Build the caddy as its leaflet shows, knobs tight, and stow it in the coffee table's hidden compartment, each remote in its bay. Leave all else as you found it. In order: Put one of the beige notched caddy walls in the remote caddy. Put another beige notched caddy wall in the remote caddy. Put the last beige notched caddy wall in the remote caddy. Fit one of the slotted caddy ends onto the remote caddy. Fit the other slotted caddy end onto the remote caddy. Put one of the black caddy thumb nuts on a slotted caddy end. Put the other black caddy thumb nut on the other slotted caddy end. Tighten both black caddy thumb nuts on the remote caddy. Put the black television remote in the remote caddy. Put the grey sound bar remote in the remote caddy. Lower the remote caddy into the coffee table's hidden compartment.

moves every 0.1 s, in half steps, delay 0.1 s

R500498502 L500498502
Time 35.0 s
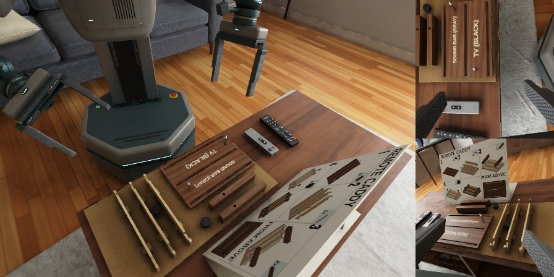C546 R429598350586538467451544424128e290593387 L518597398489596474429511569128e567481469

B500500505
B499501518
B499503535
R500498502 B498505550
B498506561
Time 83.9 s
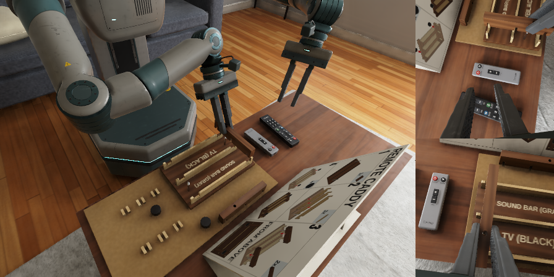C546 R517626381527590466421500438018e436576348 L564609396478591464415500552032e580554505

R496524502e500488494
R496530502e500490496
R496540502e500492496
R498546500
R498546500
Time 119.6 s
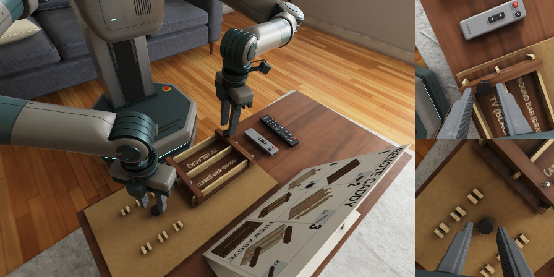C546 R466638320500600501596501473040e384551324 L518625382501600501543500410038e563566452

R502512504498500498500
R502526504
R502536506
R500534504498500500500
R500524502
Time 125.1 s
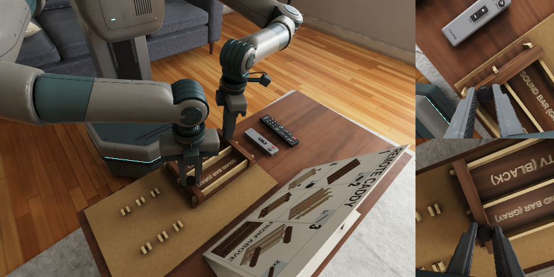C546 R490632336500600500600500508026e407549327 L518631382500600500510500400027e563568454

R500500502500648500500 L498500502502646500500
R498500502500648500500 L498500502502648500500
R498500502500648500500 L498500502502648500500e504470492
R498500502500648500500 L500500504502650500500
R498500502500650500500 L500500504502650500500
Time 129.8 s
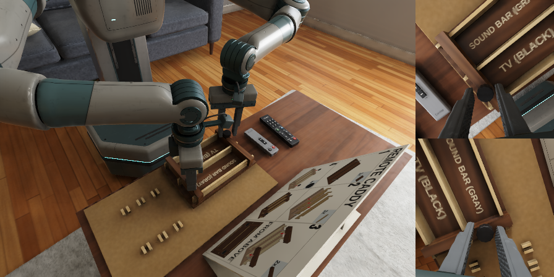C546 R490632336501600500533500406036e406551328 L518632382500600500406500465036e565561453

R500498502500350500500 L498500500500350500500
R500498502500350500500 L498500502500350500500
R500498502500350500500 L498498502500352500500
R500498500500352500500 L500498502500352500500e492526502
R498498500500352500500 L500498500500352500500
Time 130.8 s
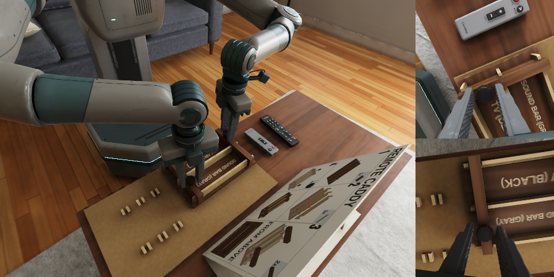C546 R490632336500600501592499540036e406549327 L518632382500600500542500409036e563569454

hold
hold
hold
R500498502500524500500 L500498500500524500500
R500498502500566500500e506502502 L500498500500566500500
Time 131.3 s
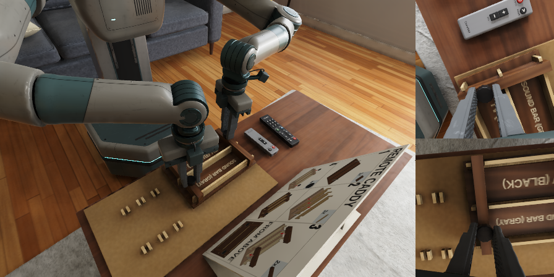C546 R490632336500600501591500542025e406549327 L518632382500600500543500410027e563569454

R500498502500606500500 L500498500500608500500
R500498502500632500500 L500498500500634498500
R500498502500644500500 L498498500500644498500
R500498500500648500500 L498498502500646498500
R500498500500650500500 L498498502500648500500
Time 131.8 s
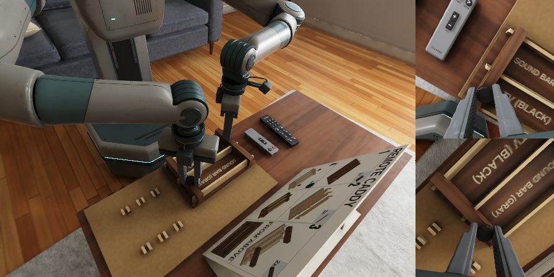C546 R490632336500600500595500470025e406549327 L518632382500600500471500404027e564565453

R500498500500650500500e504510502 L498500502500648500500
R500498500500648500500 L500500502500650500500
R498498502500648500500 L500498502502650500500
R498498502500648500500 L500498504502650500500
R498498502500650500500 L500498504500648498500
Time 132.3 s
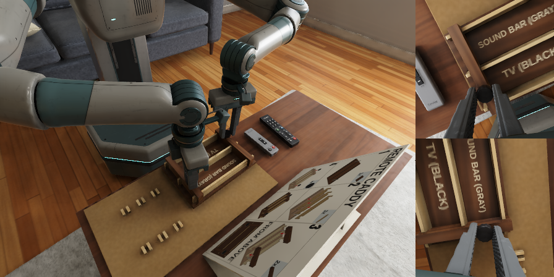C546 R490632336501600500517500401025e406552328 L517632382500600500402500482027e565560452

R498498502500650500500 L500498504500648498500e504472494
R498498502500650500500 L502498504500648498500
R498498500500650500500e502510502 L502498502500650498500
R500498500500648500500 L502498502500650498500
R500498502500648500500 L502498502500650498500
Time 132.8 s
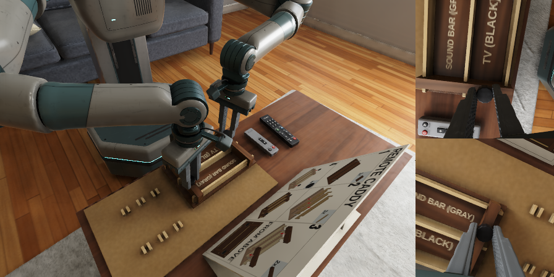C546 R490632336500600500426500433025e406554328 L517632382499600500432500574027e566555452

R500498502500648500500 L502500502500648498500
R500498502500650500500 L502498502500648498500
R500498502500650500500 L502498502500648498500
R500498502500650500500 L502498500500650498500
R500498502500650500500 L502498500498650498500
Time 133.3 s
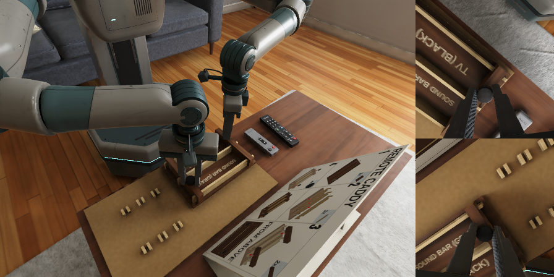C546 R490632336500600500401500517025e405557329 L517632382499600500515500599027e566552451

R500498502500624500500 L502498500498626498500
R500498502500582500500 L502498500498582500500
hold
R500498502500516500500
hold
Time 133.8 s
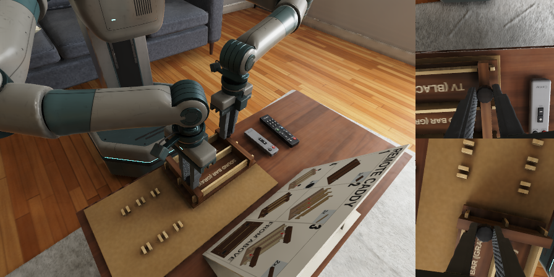C546 R489632336499600500432500573025e405560329 L517632383500600500573500569027e566549450

hold
hold
R500498502500500500510 L502498498498500500510
L502498498498500500509
hold
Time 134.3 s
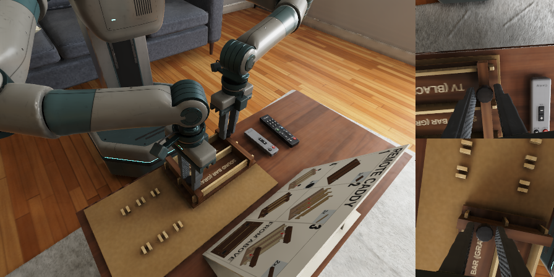C546 R490632336499600500433500574035e405560329 L518632382500600500573500568036e566549450

hold
R500498500500476500500 L500498502500474500500e498498496
R500498500500434500500 L500498502500432500500
R500498500500392500500 L500498502500392500500
R500498500500366500500 L498498502500366500500
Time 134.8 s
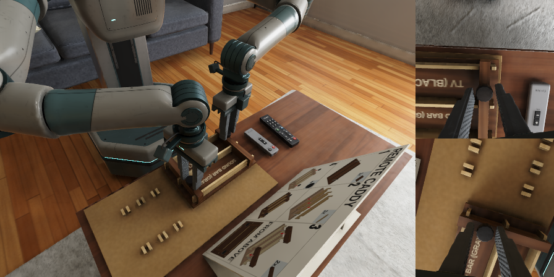C546 R490632336499600500421500561035e406560329 L518632382500600500560500580036e566549451

R498498502500356500500e502478496 L498500502500356500500
R498498502500352500500 L500498500500352500500
R498496502500352500500 L500498500500352500500
R500496500500352500500 L500498502500352500500
R500498500500352500500 L498498500500352500500
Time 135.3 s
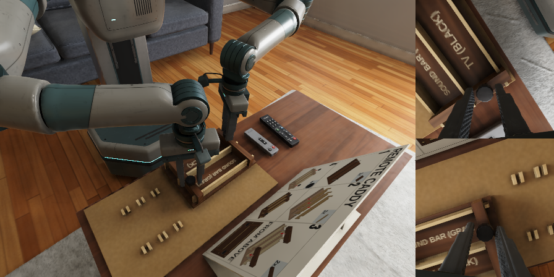C546 R490632336500600499405499469035e406556328 L518632382500600500468500595036e566553451

R500498500500352498500 L500498500500352500500e496520500
R500498500500350500500 L500500500500350500500
R498498502500350500500 L500498500500350500500
R500498502500350500500 L500498502500350500500
R500498502500352500500 L500498502500352500500
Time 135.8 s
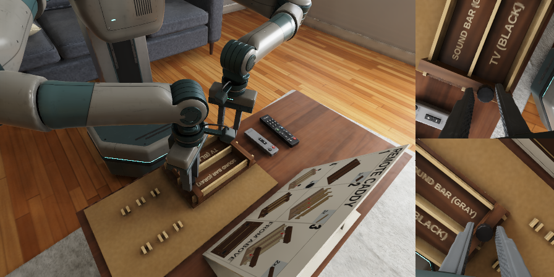C546 R490632336500600499484499401035e406553328 L518632382500600500401500514036e565558452

R500498500500352500500 L498500502500352500500
R498498500500352500500 L498498500500352498500
R498498502500352500500e506484500 L498500502500350498500e494524502
R498498502500350500500 L500498500500350498500
R500498502500350500500 L500498502500352500500
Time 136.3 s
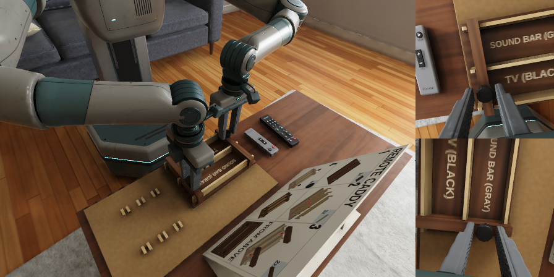C546 R490632336501600500567499426035e406551328 L518632382500600500427500431036e564562453

R500498500500350500500 L500498500498352500500
R500498500500352502500 L500498502500352500500
R500498500500352502500 L498498502500350500500
R500496502500376500500 L498498502500374500500
R498498502500418500500 L500500500500418500500
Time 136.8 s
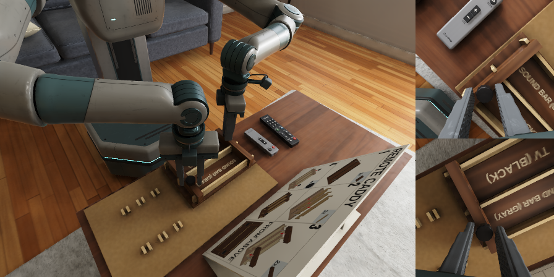C546 R490632336500600500599500517035e407549327 L518632382500600500518500402036e563567454

R498498502500458500500 L500498500
hold
R500498500500496500464 L498498502500496500465
hold
hold
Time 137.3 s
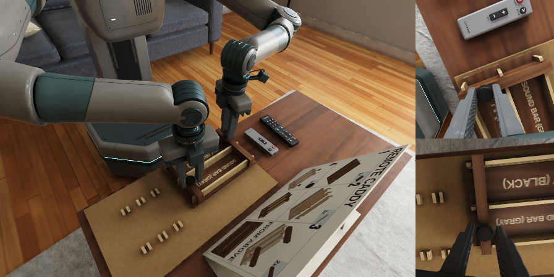C546 R490632336500600501591500542025e407548327 L518632382500600500543500410027e562570454

R500498502
R500498502500524500500 L498498500500524500500
R500498502500566500500 L498498500500566500500e504482494
R500498502500606500500 L498498500500608500500
R500498502500632500500 L498498500500634500500
R500498502500644500500e502508502 L498498500500644500500
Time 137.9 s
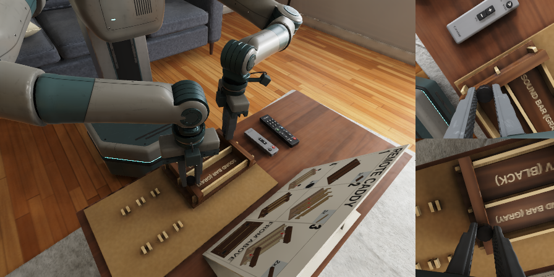C546 R490632336500600501600500508025e406549327 L518632382500600500510500400027e563567453

R500498502500648500500 L498498502500648500500
R500498502500650500500 L498498502500650500500
R500498502500650500500 L498498502500650500500
R500498502500648500500 L498498502500650500500
R500498500500648500500 L498498502500648500500
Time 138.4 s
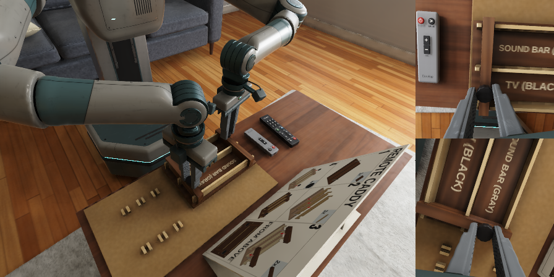C546 R490632336500600500562500421025e406551328 L518632382500600500422500437027e565561453

R500498500500648500500 L500498502500648500500
R500498500500650500500 L500498502500648500500
R500498500500650500500e502512502 L500498502500650500500e504472494
R500498500500650500500 L500498502500650498500
R500498500500650500500 L500498502500650498500
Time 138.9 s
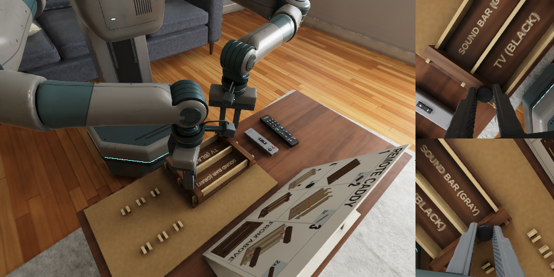C546 R490632336500600500467500406025e406553328 L517632382499600500405499532027e565556452

R500498500500650500500 L500498502500648498500
R500498500500648500500 L500498502500648498500
R500498502500648500500 L500498502500648498500
R498498502500648500500 L502498502500650498500
R498498502500650500500e504516504 L502498502500650500500
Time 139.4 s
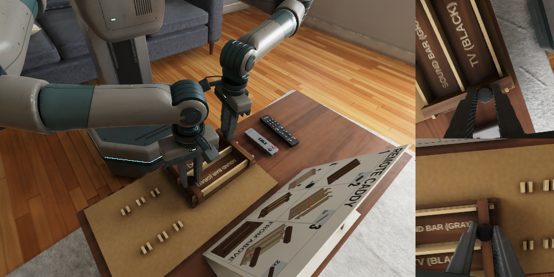C546 R490632336500600500406500467025e405556328 L517632382500600500466500594027e566553451

R498498502500650500500 L502498502500650500500
R498498502500650500500 L502498500500648500500
R500498502500626500500 L500498500498624500500
R500498500500582500500 L500498500498582500500
hold
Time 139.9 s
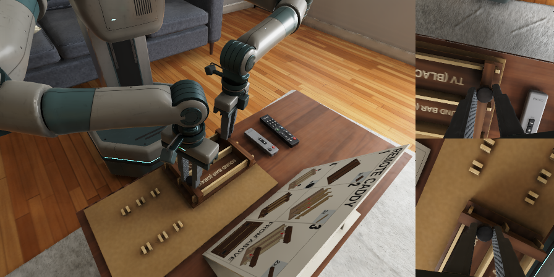C546 R490632336500600500420500561025e405559329 L517632382500600501559500581027e566550450

hold
hold
R500498500500502500500
hold
hold
hold
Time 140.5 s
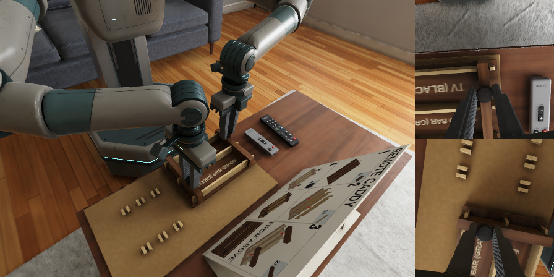C546 R490632336500600500433500574025e405560329 L517632382500600500573500569027e566549450

R500498502500500500510 L500498500500500500510
L500498500500500500509
hold
hold
R498498502500476500500 L500498502498476500500e500498500
R498498500500434500500 L500500502498434500500
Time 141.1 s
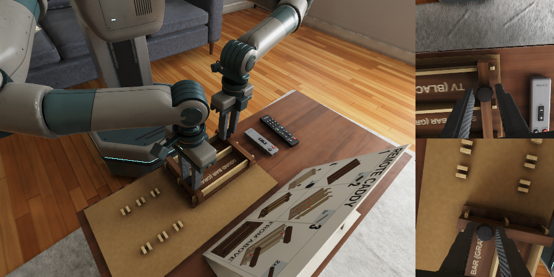C546 R490632336500600500431500573035e405560329 L517632382500600500571500570036e566549450

R498498500500392500500 L500498502500394500500
R500498500500366500500 L498500500500368500500
R500498500500356500500 L500498500500356500500
R500498502500352500500 L500498500500352500500
R500498502500352500500 L500498502500352500500
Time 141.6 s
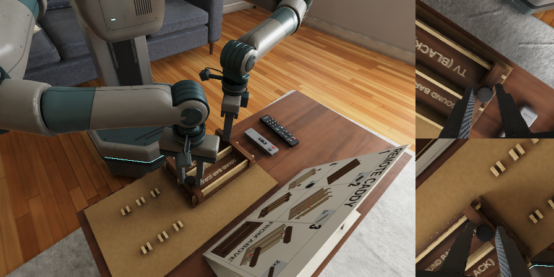C546 R490633336500600500400500499035e406557329 L518632382500600500498500600036e566552451

R500496502500352500500e500478496 L500498502500352500500
R498498500500352500500 L498498500500352500500e498518502
R498498500500352500500 L498498502500350500500
R498498500500350500500 L500498502500350500500
R500498502500350500500 L500498500500350500500
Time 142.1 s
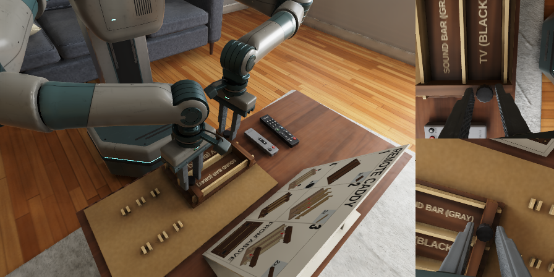C546 R490632336500600500438500421035e406554328 L517632382500600500420499560036e566555451

R500498502500350500500 L500498500500352498500
R500498502500352500500 L500500500500352498500
R500496500500352500500 L498500502500352498500
R500498500502352500500 L500498502498350500500
R498498500502352500500 L498498502498350500500e496522504
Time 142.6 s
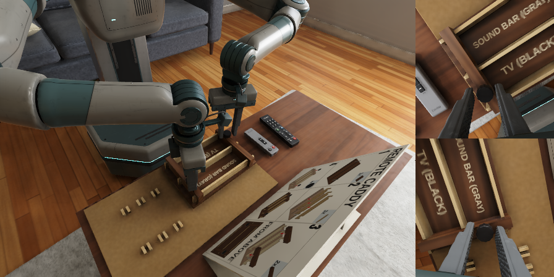C546 R490632336500600500543500410035e406551328 L518632382500600500410500456036e565561452

R498498502500350500500 L500498500500350500500
R500498502500350500500 L500498500500352500500
R500498502500350500500 L500500500500352500500
R500498502500352500500e508486500 L500498502500352500500
R498498502500352500500 L498498502500350500500
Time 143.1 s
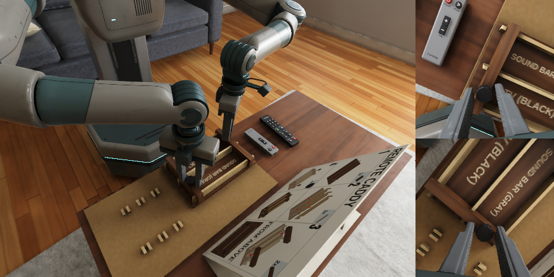C546 R490633336500600500599500487035e406549327 L518632382500600500488500401036e564566453

R498498500500376500500 L498498502500374500500
R500498500500418500500 L500498500500418500500
R500498500500458500500
hold
R498498502500496500464 L498498502500496500465
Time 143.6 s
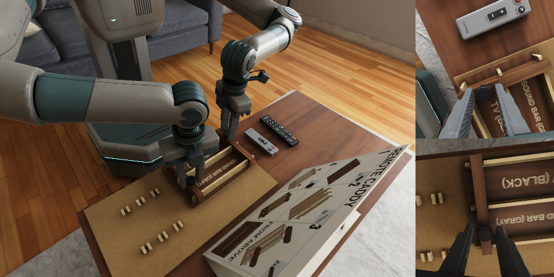C546 R490632336500600501591500542035e407548327 L518632382500600500543500410036e563569454

hold
hold
hold
R500498502500524500500 L498498502500524500500
R500498502500566500500 L498498502500566500500
R500498502500608500500 L498498502500608498500
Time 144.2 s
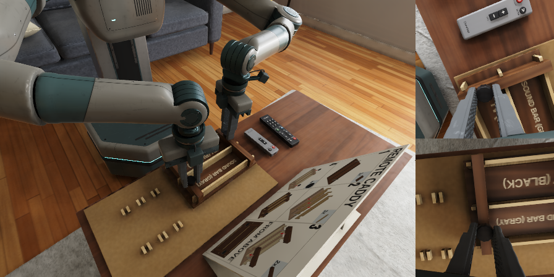C546 R490632336500600501593500537025e407548327 L518632382500600500539500408026e563569454

R500498502500632500500 L498498502500634498500
R500498502500644500500 L498498502500644500500
R500498502500646500500 L498498502500648500500e508468496
R500498502500648500500 L498498502500650500500
R500498502500648500500 L498498502500650500500
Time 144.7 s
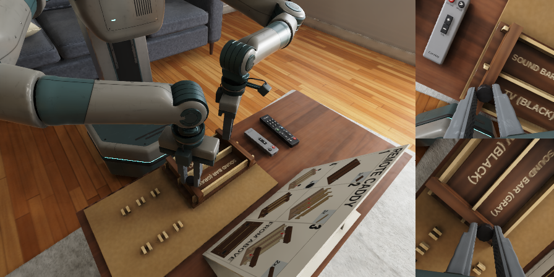C546 R490632336500600500588500452025e406550327 L518632382500600500453500412026e564563453

R500498502500650500500e500510502 L498498502500650500500
R500498500500650500500 L498498502500650500500
R500498500500650500500 L498498502500650500500
R500498500500650500500 L498498502500648500500
R500498500500650500500 L500498502500648500500
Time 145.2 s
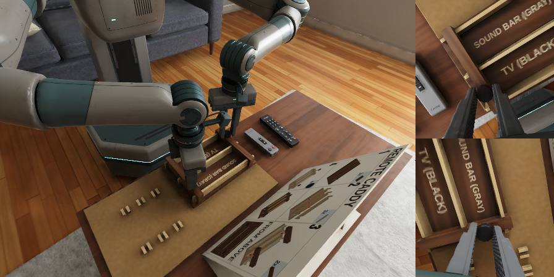C546 R490633336500600500507500400025e406552328 L518632382500600500400500492026e565558452

R500498500500648500500 L500498500500648500500
R500498500500648500500 L500498500500650498500
R500498500500648500500e502512504 L500498500500650498500e502476492
R500498500500650500500 L500498502500650498500
R498498500500650500500 L500498502500648498500
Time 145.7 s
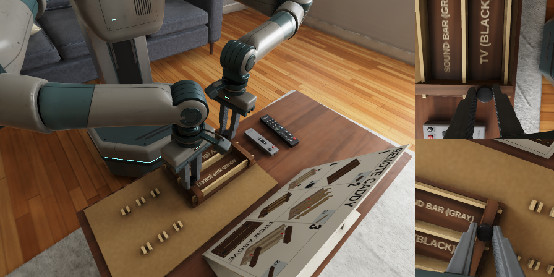C546 R490633336500600500426500433025e406555328 L517632382500600500432500573026e566555452

R498498500500650500500 L500498502500648498500
R498498500500650500500 L500498500500648498500
R498498500500650500500 L500498500500650498500
R498498500500648500500 L500498500500650500500
R498498500500624500500 L500498500500626500500
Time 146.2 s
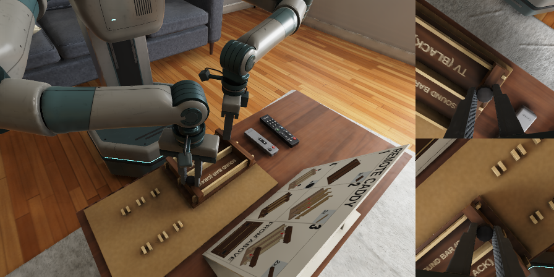C546 R490633336500600500404500527025e405558329 L517632382500600500525500597026e566551451

R498498500500582500500 L500498500500582500500
hold
hold
hold
hold
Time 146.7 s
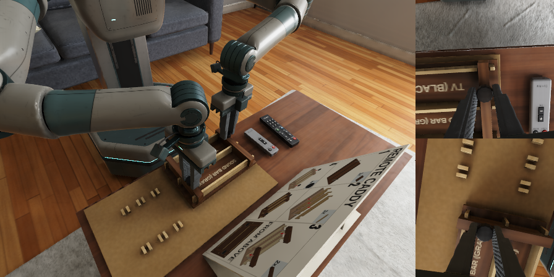C546 R490633336500600500432500573025e405560329 L518632382500600500572500569026e566549450

hold
R500498502500500500510 L500498502500502500510
L500498502500500500509
hold
hold
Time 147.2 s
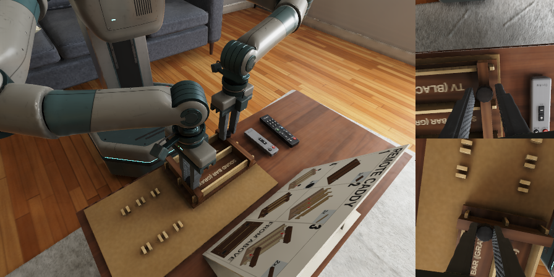C546 R490633336500600500433500574025e405560329 L518632382500600500573500568035e566549450

hold
hold
R498498500500476500500 L498498500500478500500e498498496
R498498500500434500500 L498498500500434500500
R498498500500392500500 L498498500500394500500
